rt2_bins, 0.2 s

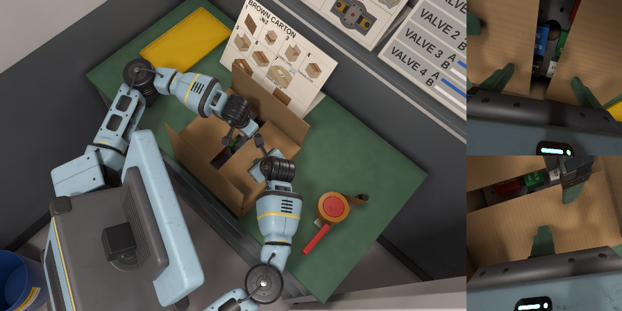R 543 176 1013, -3 50 -87, 94 31 15, 0. L 553 298 1011, 25 5 -97, -40 91 -6, 110. Base. Camera 261 -204 2199, 17 34 -93, 93 -38 3

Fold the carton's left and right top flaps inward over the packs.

0 126 102 144 137 133 128 255 128 128 128 128 128 128 0 128 128 128
